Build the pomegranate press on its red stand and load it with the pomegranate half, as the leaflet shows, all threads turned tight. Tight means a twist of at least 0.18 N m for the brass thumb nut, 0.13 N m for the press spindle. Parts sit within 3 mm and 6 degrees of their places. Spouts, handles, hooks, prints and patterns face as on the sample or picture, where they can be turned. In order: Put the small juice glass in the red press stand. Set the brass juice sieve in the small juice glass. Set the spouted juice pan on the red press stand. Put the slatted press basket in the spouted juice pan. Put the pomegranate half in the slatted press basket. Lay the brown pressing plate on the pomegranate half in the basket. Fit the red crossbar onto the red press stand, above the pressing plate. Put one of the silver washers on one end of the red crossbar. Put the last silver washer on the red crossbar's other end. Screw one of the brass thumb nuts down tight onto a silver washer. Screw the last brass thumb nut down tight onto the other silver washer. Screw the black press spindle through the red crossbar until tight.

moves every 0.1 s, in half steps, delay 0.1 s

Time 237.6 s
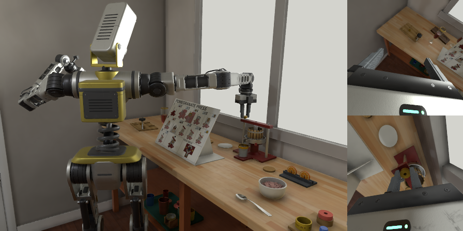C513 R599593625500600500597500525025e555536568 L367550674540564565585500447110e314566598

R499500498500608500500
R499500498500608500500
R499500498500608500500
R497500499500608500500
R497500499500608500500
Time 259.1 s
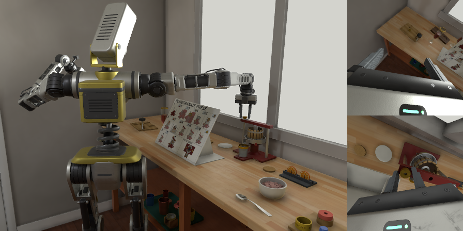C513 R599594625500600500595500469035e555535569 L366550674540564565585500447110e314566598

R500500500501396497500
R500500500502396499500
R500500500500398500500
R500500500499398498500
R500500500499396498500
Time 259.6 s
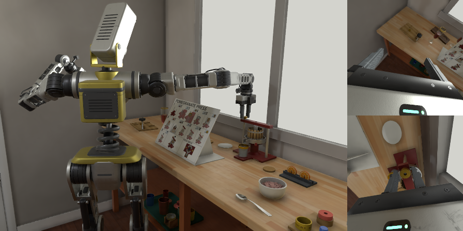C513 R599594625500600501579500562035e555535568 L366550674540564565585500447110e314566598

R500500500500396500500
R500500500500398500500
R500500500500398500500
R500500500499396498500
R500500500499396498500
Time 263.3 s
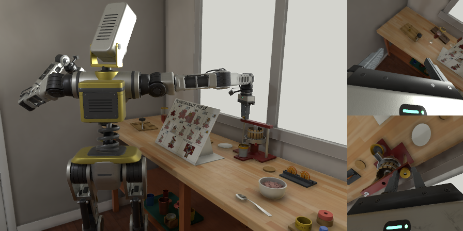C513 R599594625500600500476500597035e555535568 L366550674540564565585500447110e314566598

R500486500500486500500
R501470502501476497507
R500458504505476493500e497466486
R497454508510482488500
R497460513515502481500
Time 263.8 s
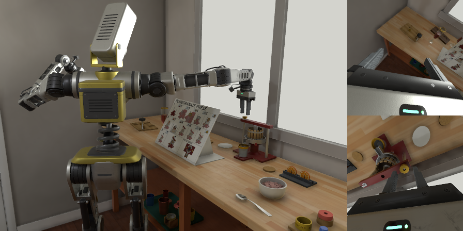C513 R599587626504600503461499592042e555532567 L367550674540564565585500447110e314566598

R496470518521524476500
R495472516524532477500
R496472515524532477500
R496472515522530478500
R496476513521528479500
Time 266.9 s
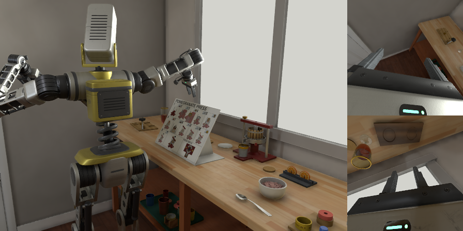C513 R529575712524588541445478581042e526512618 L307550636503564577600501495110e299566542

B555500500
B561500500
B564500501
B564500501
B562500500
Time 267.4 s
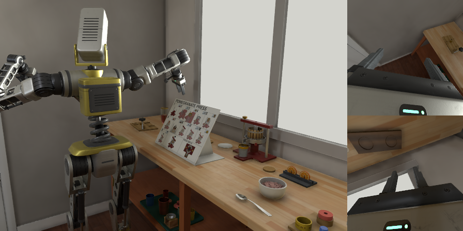C513 R511575740524588541445478581042e509512645 L289550663503564576600500496110e283566568

B559500500
B553500500
L500500500 B545500500
B536500500
B525500500
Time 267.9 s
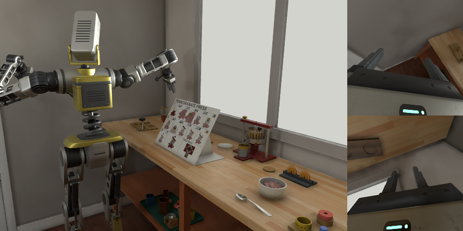C513 R495575765524588540445478581042e493512671 L273550688503565576600500495110e266566594

B513500500
hold
hold
hold
hold
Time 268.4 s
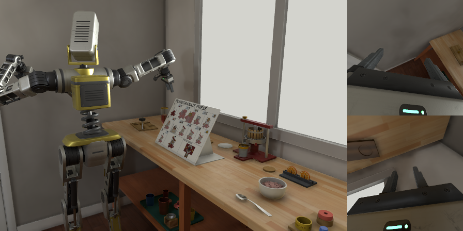C513 R493575769524588541445478581042e489512677 L271550692503564577600500495110e262566600

hold
hold
R484516499498502502500
R466536498494504506500
R446558495488506509500
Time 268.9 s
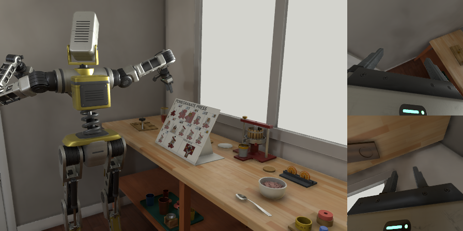C513 R490577769524589539447478582042e489512677 L271550692503564576600500496110e262566600

R432572495485508511500
R426580494485508511500
R424580494485508511500
R424580494485510511500
R424580494483510511500
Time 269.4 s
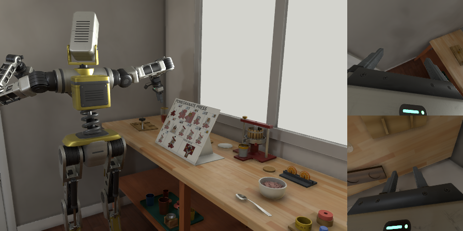C513 R471597768516595525455485588042e487523688 L271550692503564576600500496110e262566600

R424580494483508511500
R424578494485508513500
R424578494485508513500
R424576494485508511500
R428572495488508509500
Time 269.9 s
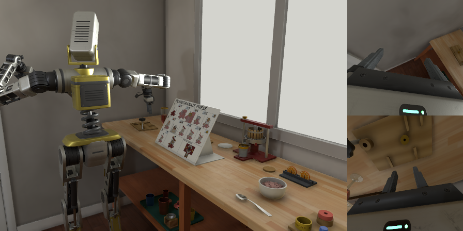C513 R450619766506599509464494593042e482551698 L271550692503564576600500496110e262566600

R436564495488508509500
R452548498492506508500
R470530499496502506500
R486514497
R496504500
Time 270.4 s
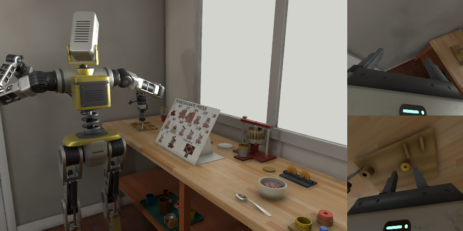C513 R437633765500600500469500595042e472567702 L271550692503564576600500496110e262566600

R500500500500500500500
R500500500
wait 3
R498512500498500500500
R496524502
R496528502
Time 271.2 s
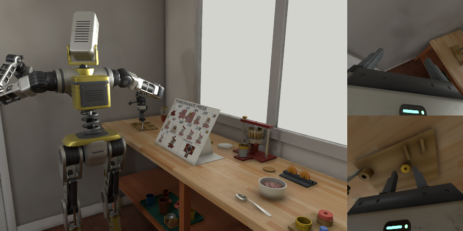C513 R436635765500600500469500595042e471568703 L271550692503564576600500496110e262566600

R498524500
R500514498500502500500
R500504500
hold
hold
R500500500500500500473
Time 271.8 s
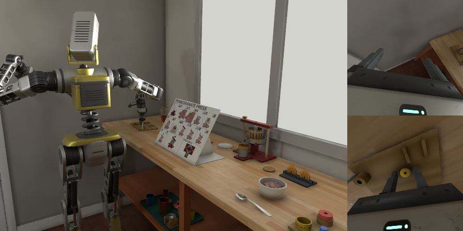C513 R436639765500600499470500595042e470571703 L271550692503564576600500496110e262566600

hold
hold
hold
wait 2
R500478500
R502454502500498498500
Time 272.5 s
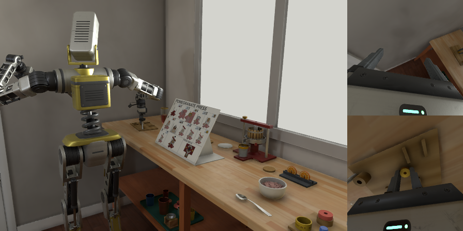C513 R436639765500600499470500595026e470571703 L271550692503564576600500496110e262566600

R518434505498494494500
R536424508496488492500
R549414512496484490500
R557410513497484486500
R564410511497482486500
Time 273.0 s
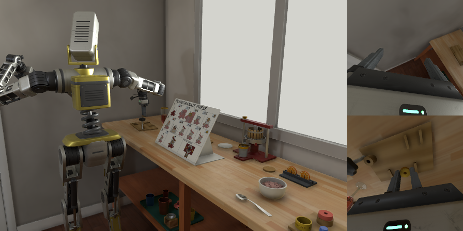C513 R443621767506600498462504592026e473562704 L271550692503564576600500496110e262566600

R568410509499480486500
R570412505503478486500
R572416500505474484500
R576420494509470486500
R581424490511468488500
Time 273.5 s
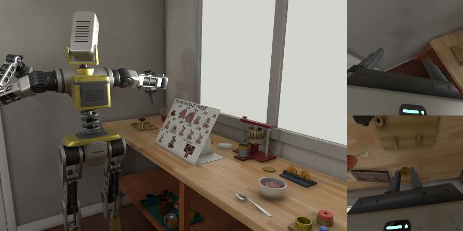C513 R462596769520598502445510583026e479550702 L271550692503564576600500496110e262566600

R583428486514466493500
R583436484516466495500
R579444480518468497500e528402419
R573454482518472499500e522436421
R557466485514478501500
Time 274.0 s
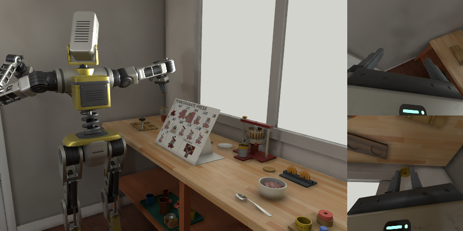C513 R484578765523595523422504563026e490523683 L271550692503564576600500496110e262566600

R537478490508486500500
R518490495504494498500
hold
R500500500500500500500
hold
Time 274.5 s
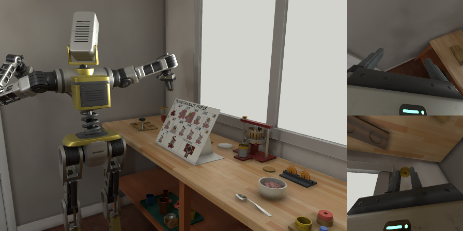C513 R493573762520593532415500553026e493518673 L271550692503564576600500496110e262566600

B499500500
B495500500
B488500500
B479500500
B470500499
B462500499
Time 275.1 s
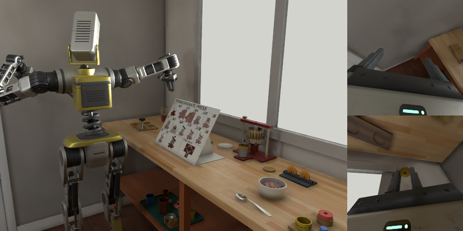C513 R496573757520593532415500553026e495518669 L274550687503564576600500495110e265566596

B455500499
B449500500
B443500500
B439500499
B435500499
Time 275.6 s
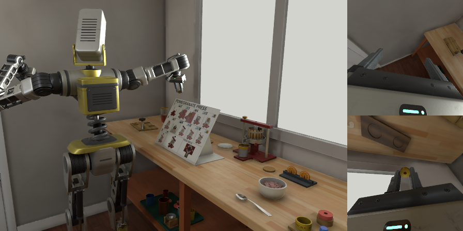C513 R512573733520593532415500553026e509518647 L289550664503564576600500495110e279566574

B433500499
B432500499
B431500499
B432500499
B434500499
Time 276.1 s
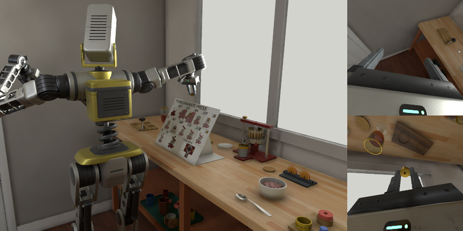C513 R533573701520593532416500554026e530518615 L310550632504564576600500495110e299566543

B438500499
B442500499
B447500499
B453500499
B460500500
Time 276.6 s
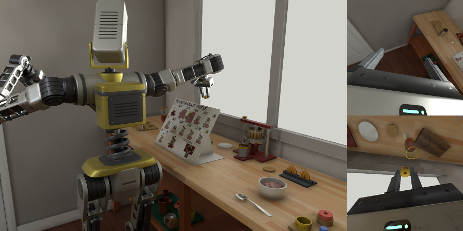C513 R551572672520593532416500554026e548518586 L328550605504564577600501494110e317566515

B467500500
B475500500
B483500499
B492500499
B499500495
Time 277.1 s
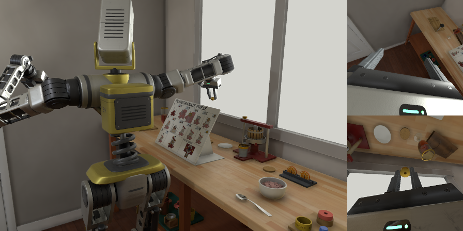C513 R559572660520593532416500554026e557518571 L336550593504564577600501494110e325566501

B501500484
R500500502 B500500470
R504500498 L504498500 B500500456
B500500445
R502500500 B499500437
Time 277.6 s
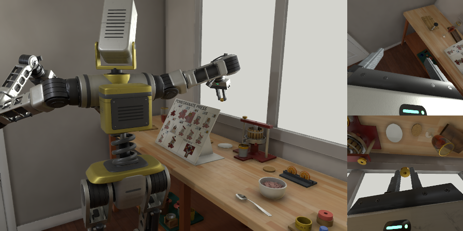C513 R574572647524593530422500563026e562518562 L345550605512564576599500484110e325566512

L500500502 B499500431
B500500429
R500500498 B500500430
B500500434
B500500441
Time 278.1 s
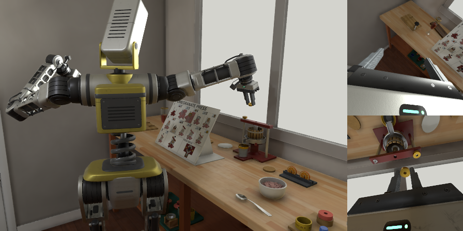C513 R606573610530593522441500581026e571518530 L374550629532565570591500458110e330566544

B500500451
R499500503 B500500463
B500500477
L497500499 B500500491
R497498504 L496500497
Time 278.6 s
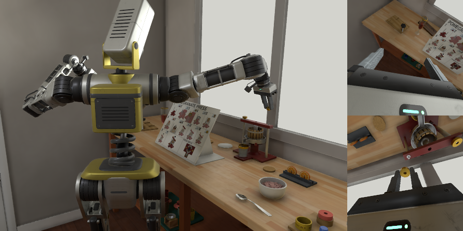C513 R619573585533593518454500589026e573518509 L392550639541564564584501445110e338566563

hold
hold
hold
R503508505497498504500
R506518511494496510500
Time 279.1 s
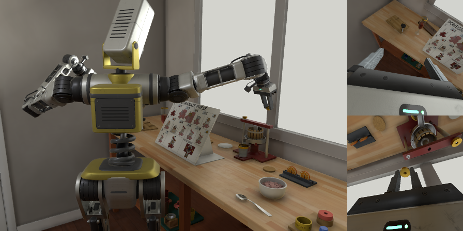C513 R619573586533593517454500589026e573518510 L392550638541564564584500446110e337566563

R510530519490494516500
R515538524487492523500
R516542526485490524500
R517542527485488524500
R515538524486490521500
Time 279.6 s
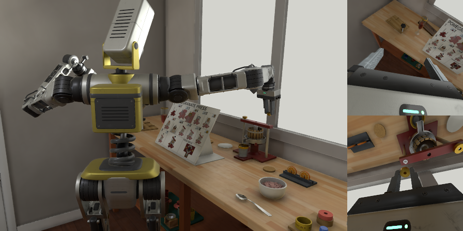C513 R622582592514599509447500585026e578529523 L392550638541564564584500446110e337566563

R511536517487494518500
R506526512490496512500
R503514510494496505500
R503504505496498502500
hold
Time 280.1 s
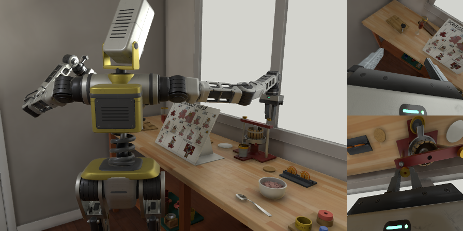C513 R624589596500600500442500582026e576548544 L392550638541564564584500446110e337566563

hold
hold
hold
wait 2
R495500491
R491502482
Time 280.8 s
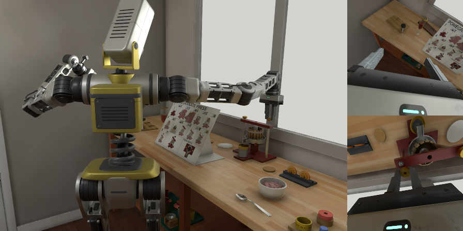C513 R624589596500600500442500582026e575548545 L392550638541564564584500446110e337566563

R490500481501502502500
R491500487
R494500492
hold
R500506500
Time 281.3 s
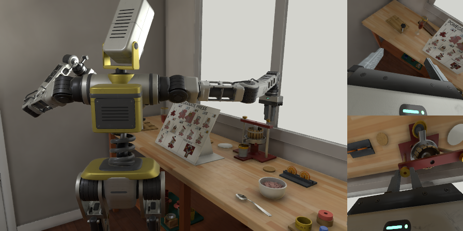C513 R622589592500600500443500582026e577545537 L392550638541564564584500446110e337566563

R500512500
R500514500
R500510500
R500506500
hold
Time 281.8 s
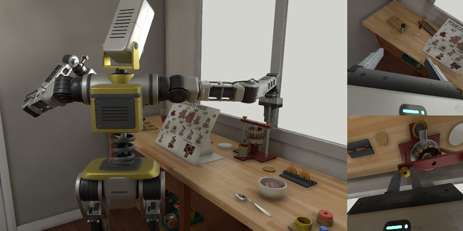C513 R622592593500600500443500582026e577545536 L392550638541564564584500446110e337566563

hold
R500504500500544500500
R500504500500590500500
R500504500500606500500
R500504500500608500500
R500504500500608500500
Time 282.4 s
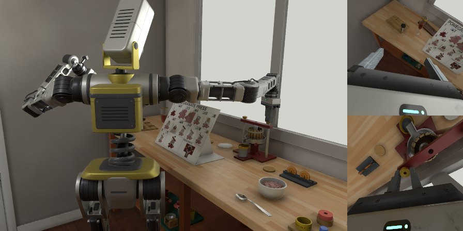C513 R622592593500600500492500600026e577545536 L392550638541564564584500446110e337566563

R500504500500608500500
R500504500501608502500
R500504500501608502500
R500504500500608500500
R500504500500608500500
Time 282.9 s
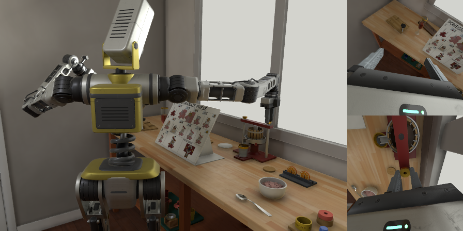C513 R622592593500600500581500559026e577545536 L392550638541564564584500446110e337566563

R500504500501608502500
R500504500501606502500
R500504500498606501500
R500504500498608501500
R500504500501608502500
